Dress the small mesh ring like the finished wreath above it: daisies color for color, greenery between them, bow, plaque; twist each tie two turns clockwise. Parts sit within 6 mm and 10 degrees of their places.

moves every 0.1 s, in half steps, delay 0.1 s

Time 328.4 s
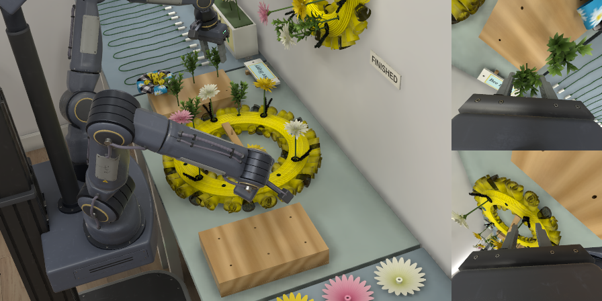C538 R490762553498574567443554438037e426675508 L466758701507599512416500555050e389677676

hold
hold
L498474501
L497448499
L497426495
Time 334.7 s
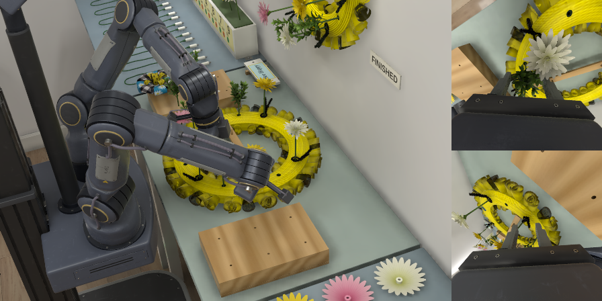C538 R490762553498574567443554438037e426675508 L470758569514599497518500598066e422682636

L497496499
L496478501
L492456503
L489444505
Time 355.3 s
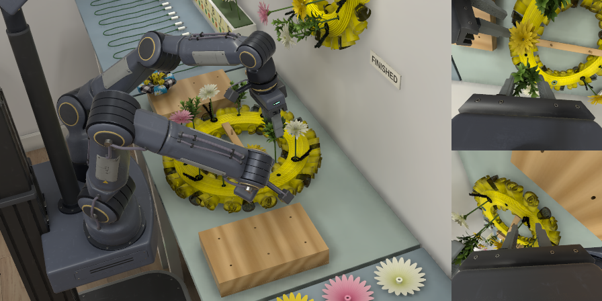C538 R490762553498574567443554438037e426675508 L506739574513599505462500592044e437700615

hold
hold
hold
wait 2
L495496503
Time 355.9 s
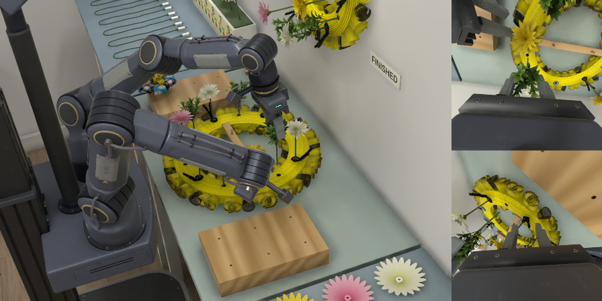C538 R490762553498574567443554438037e426675508 L506740573512599505462500592044e437702614

hold
hold
hold
L501510502
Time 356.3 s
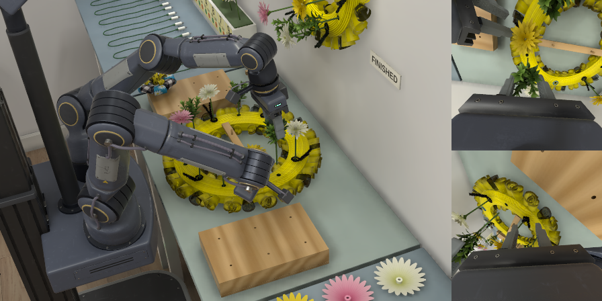C538 R490762553498574567443554438037e426675508 L506740573512599505462500592044e437701615

L503522501
L501530502
L499534503
L497542502
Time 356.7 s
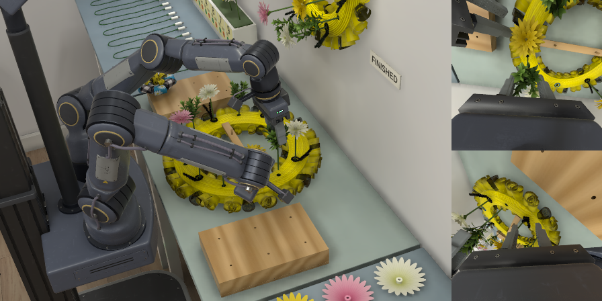C538 R490762553498574567443554438037e426675508 L507745573512599505462500592044e438702616

L496550501
L498550501
L498544501
L497524502
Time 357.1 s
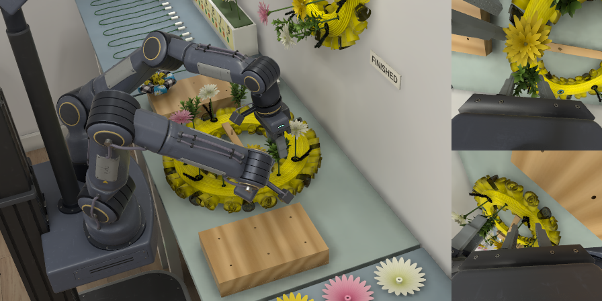C538 R490762553498574567443554438037e426675508 L507756573512599505462500592044e439702619

L497506502
hold
hold
L498500501500500500522
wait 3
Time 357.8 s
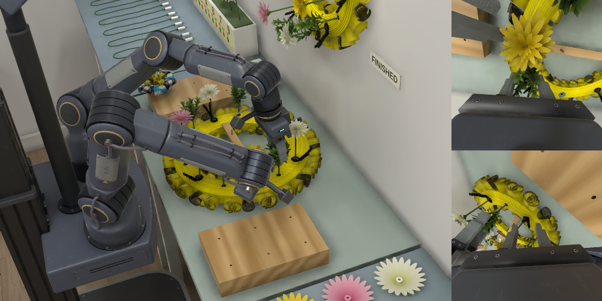C538 R490762553498574567443554438037e426675508 L507758573512599505462500592044e439702620

hold
hold
hold
hold
L496484501
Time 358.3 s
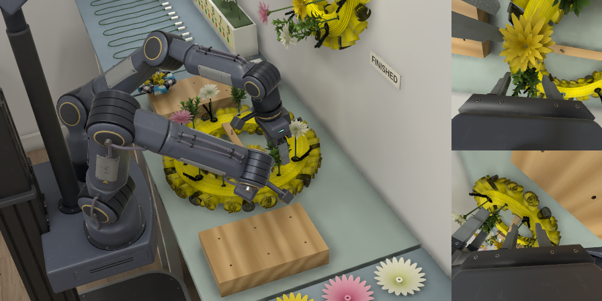C538 R490762553498574567443554438037e426675508 L507758573512599505462500592066e439702620

L493462500
L488446501
L485440503
L476444519500500500468
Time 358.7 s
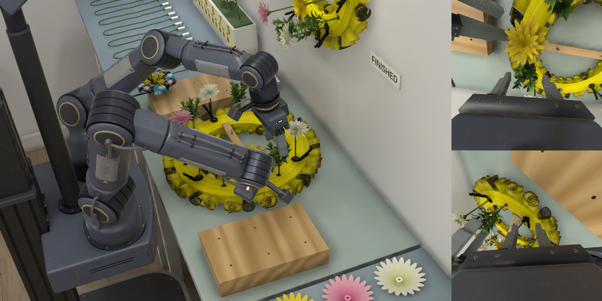C538 R490762553498574567443554438037e426675508 L505750573512599505462500592066e438700619

L460450545
L444460570e462440585
L434470580e451442597
L430480585
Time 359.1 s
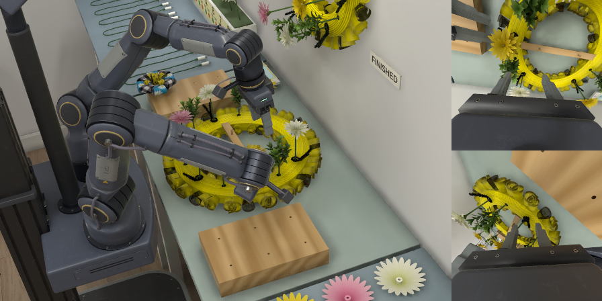C538 R490762553498574567443554438037e426675508 L497740584513599505462500592058e431691630

L427486587
L426490590502500499500
L427494587502500496500
L427498587504502492500
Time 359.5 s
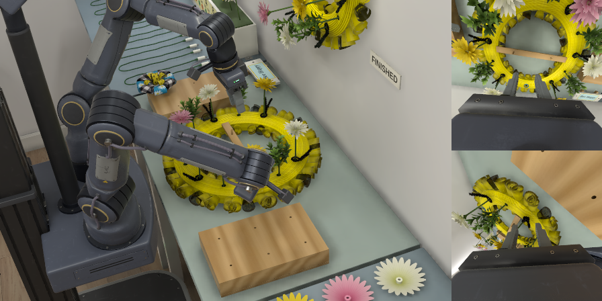C538 R490762553498574567443554438037e426675508 L481738603514599506462500592034e416679649

L428500586505502489500
L430502585505502487500
L428504586506502484500
L428506586506502484500
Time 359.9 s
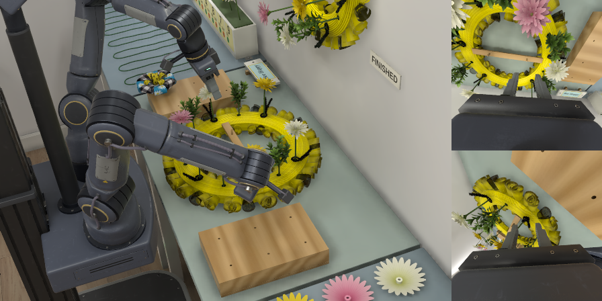C538 R490762553498574567443554438037e426675507 L466738622524597509463501593034e393672661

L428508586507502483500
L430510585507502483500
L429510583509502482500
L427510585508502480500
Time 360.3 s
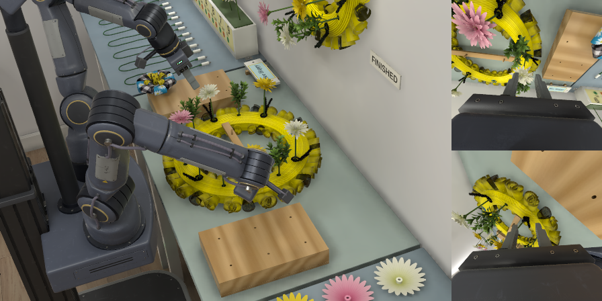C538 R490762553498574567443554438037e426675507 L451740641537592513465501594034e363670664

L428512582508504480500
L426514583507504483500
L427514585507502483500
L429516583507500483500
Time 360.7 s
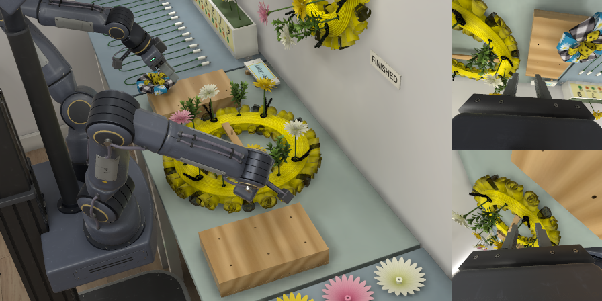C538 R490762553498574567443554438037e426675507 L436743659551585517468501595034e333677656

L427518580507502483500
L429518576507502485500
L434520573505500489500
L446518562504500492500
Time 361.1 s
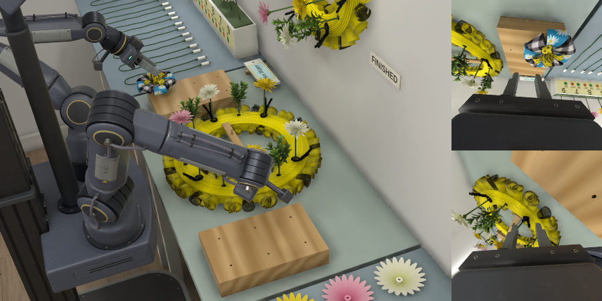C538 R490762553498574567443554438037e426675507 L420747676561577519469501595034e311691648

L462516543
L478510528502500499500
hold
L498500504
